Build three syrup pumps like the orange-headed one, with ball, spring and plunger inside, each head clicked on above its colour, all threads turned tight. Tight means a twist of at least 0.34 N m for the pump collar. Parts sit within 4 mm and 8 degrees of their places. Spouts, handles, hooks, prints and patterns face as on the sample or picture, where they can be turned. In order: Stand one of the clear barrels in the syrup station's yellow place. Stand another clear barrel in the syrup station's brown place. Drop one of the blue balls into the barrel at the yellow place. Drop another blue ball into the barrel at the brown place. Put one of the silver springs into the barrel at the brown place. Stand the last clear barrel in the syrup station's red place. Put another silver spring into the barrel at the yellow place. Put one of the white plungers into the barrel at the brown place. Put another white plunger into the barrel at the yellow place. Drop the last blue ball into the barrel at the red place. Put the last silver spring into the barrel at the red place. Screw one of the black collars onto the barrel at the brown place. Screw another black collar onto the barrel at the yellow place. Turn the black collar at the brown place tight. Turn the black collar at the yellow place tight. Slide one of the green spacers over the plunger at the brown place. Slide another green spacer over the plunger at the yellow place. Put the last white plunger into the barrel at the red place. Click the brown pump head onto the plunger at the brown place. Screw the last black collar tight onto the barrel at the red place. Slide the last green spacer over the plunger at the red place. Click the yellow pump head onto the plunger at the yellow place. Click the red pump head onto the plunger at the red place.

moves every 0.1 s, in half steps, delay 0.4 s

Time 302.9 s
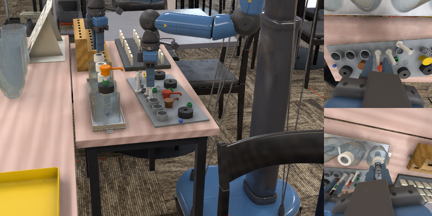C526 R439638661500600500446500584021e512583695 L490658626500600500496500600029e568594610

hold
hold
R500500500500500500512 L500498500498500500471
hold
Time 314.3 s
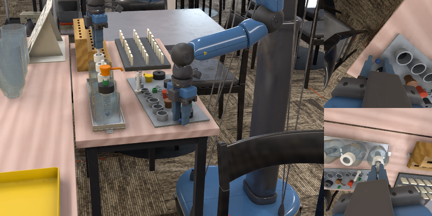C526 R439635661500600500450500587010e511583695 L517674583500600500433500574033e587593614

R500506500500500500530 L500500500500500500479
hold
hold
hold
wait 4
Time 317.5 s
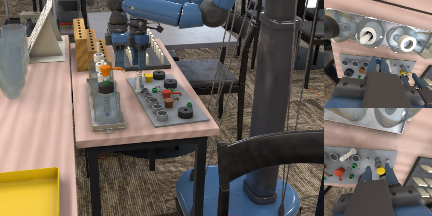C526 R477656667500600500447500585040e545594710 L461641624501600499480501598014e540587613

L483510512
L493516504
L500514500
hold
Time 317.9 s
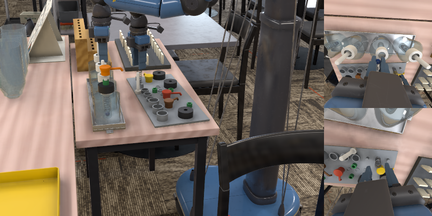C526 R478656667500600500447500585040e545594710 L447638634500600500494500600014e525579618

hold
hold
hold
R500506500
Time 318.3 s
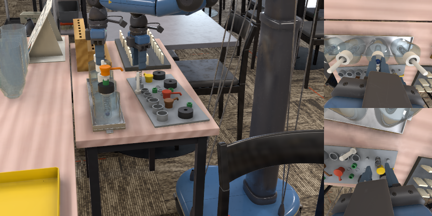C526 R477656667500600500447500585040e545594710 L444641636500600500496500600014e522577619

R500514500
R500518500
R502520500
R502522500 L500500500
R500520500
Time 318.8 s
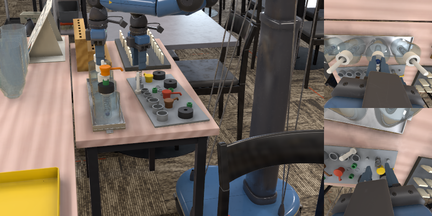C526 R477656667500600500447500585040e545594710 L444641635500600500496500600014e522577619

R500514500
R500510500
R500506500
hold
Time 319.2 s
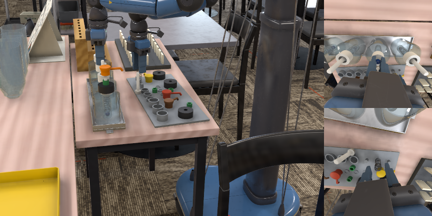C526 R478661667500600500447500585040e545594710 L444642635500600500496500600014e522577619

hold
R502500500500500500478 L500500500500502500540
L500500500500502500540
L500498500500500500540
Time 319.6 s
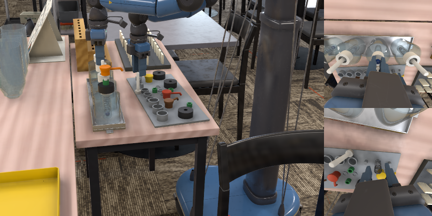C526 R477664667500600500447500585040e545594709 L444642635500600500496500600014e522577619

L502498500500500500540
L502500500500500500540
L500500500500500500540
L500500500500500500532
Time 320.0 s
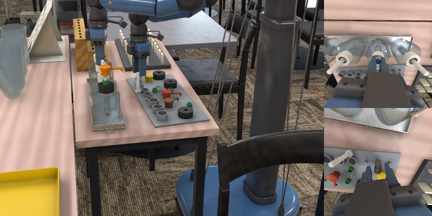C526 R478664667500600500447500585032e545594709 L444642635500600500497500600014e522577619

hold
hold
hold
L500498500
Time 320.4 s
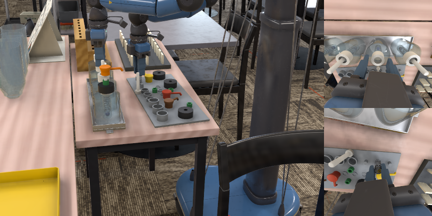C526 R478664667500600500447500585021e545594709 L444641635500600500497500600054e522577619

L500496500
L500492500
L502486499500498500500
R500498498 L507480497
R500496498 L519486490500494500500
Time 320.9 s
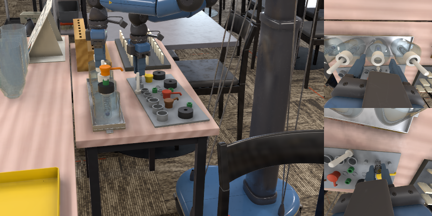C526 R478664667500600500447500585021e545594709 L445642635500600500497500600070e522577619

R500490500 L533494483500490500500
R500480500 L549500474500484500500
R500466500 L563504467500478500500
R499446498 L572512463500476500500
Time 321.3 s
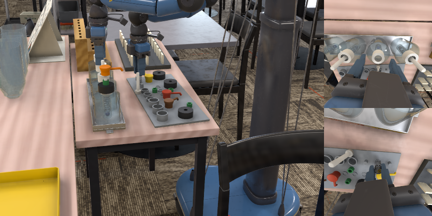C526 R478664667500600500447500585021e545594709 L445639635500600500496500600070e523578619

R496430493 L577518462500476500500
R485428484 L579524459500474500500
R475432476 L582528457500474500500
R460438462 L584530456500474500500
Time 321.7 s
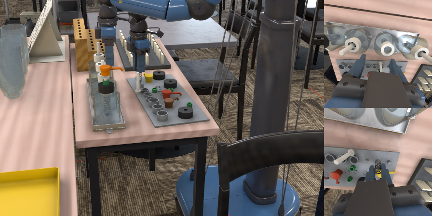C526 R477659667500600500447500585021e545594710 L455638630500600500483500599070e534584616

R446444450500502500500 L584530456500472498500
R439450443 L584530456499472498500
R436456438500502500500 L584530456498472500500
R433462435500502500500 L584528456500472500500
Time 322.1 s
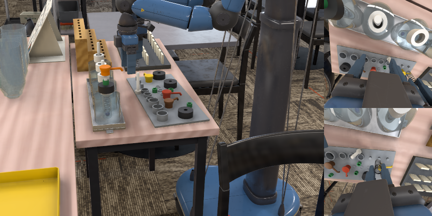C526 R474644664500600500447500585021e541593707 L473643621499600500464500593070e552592611

R433470435500502500500 L584528458500472500500
R440482441500502500500 L584528458500474500500
R450494451 L582528457500474500500
R463500467 L572524463498476500500
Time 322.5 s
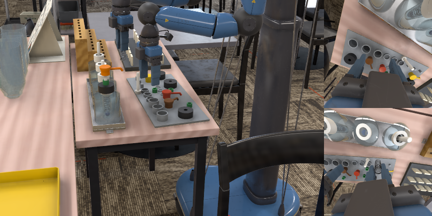C526 R461632651500600500448500585021e526589696 L492650611500600500445500583070e572594608

R476502480 L558520470498482500500
R490500491 L541514481500488500500
R499500498 L526508487500492500500
R500500500500502502500 L512504494498496500500
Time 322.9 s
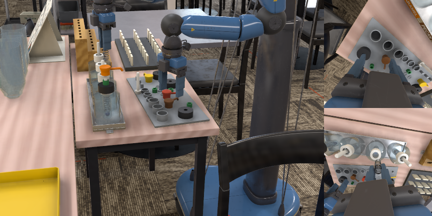C526 R448628638501600500449500586021e512580685 L511656601500600501429499570070e590593610

hold
R500500500500500500500
hold
hold
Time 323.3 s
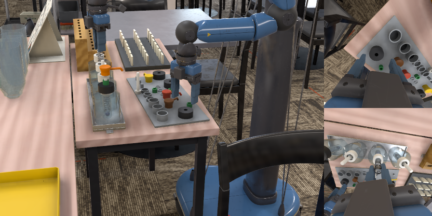C526 R445629635500600500449500586021e509577682 L520660596499600500422499562070e598591614

R501506502 L500506500
R501512502 L502514500
R502514500 L502520500
R500512500 L500524500
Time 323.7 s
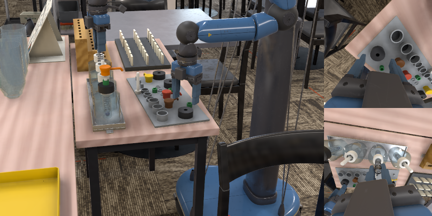C526 R445629635500600500450500586021e509577682 L521660596500600500421500562070e598591614

L500532500
R500502500 L500538500
L500532500
L500524500
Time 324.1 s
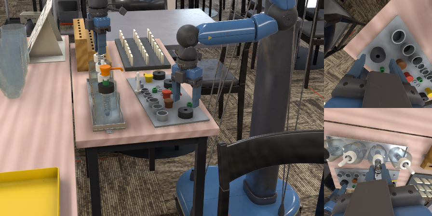C526 R445631636500600500450500586021e509578683 L521663596500600500421500562070e598591613

L500518500
L500512500
L500506500
hold
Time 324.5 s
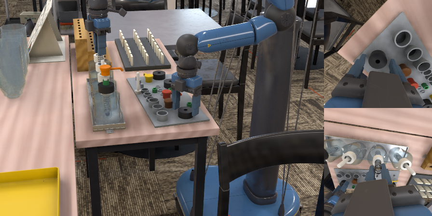C526 R445632636500600500450500586021e509578683 L521671596500600500421500562070e597591613

hold
R500506500
R500514500
R502520500
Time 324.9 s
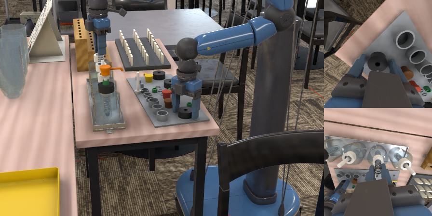C526 R445632636500600500450500586021e509578683 L521673596500600500421500562070e596591613

R502524500
R500528500
R500528500
R500520500
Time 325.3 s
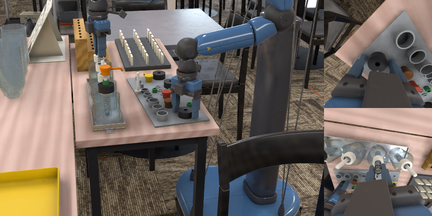C526 R445634636500600500450500586021e509578683 L521673596500600500421500562070e596591613

R500514500
hold
hold
hold
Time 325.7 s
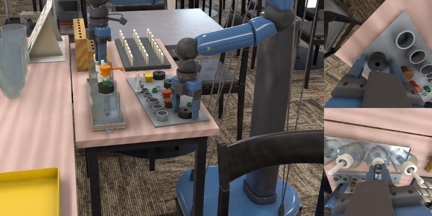C526 R445640636500600500450500586021e509578683 L521673596500600500421500562070e596591613

hold
R500500500500500500540
R500500500500500500540
R500500500500500500540
R502498500500500500540
R502498500500500500540
R500500500500500500537
hold
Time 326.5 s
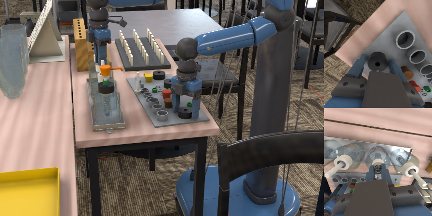C526 R445642636500600500450500586021e509578683 L521673596500600500421500562070e596591613

hold
hold
hold
hold
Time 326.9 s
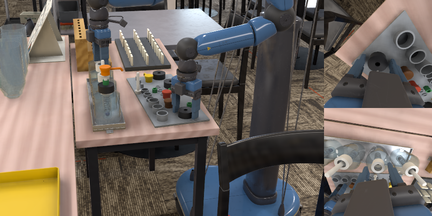C526 R445641636500600500450500586061e509578683 L521673596500600500421500562070e596591613

R502496500
R502490500
R503482503
R507478504500498500500
R521488509500496500500
R536500514500494500500
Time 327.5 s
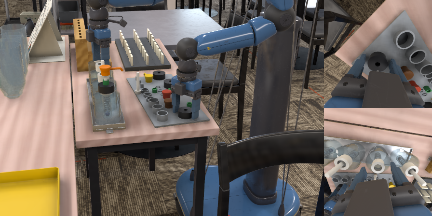C526 R445641636500600500450500587071e509578683 L521673596500600500421500562070e596591613

R553514521500490500500
R568524526500488500500
R583530534500486500500
R590532535500486500500
